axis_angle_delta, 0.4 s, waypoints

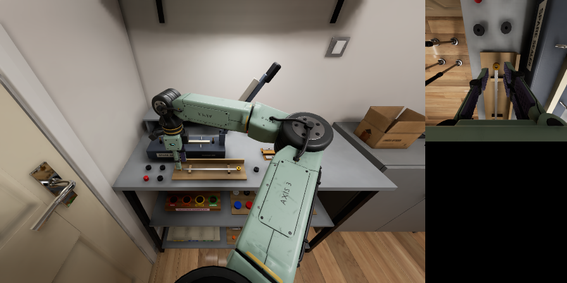R 671 135 67, 0 -1 -100, 100 1 -1, 31. Base. Head 0 38. Camera 242 1 509, 78 1 -62, 1 -100 0

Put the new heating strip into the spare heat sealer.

position: 0.0 0.3 -2.7; rotation: 0.53 -0.65 0.55 0.4
base: 0.0 0.0 0.0
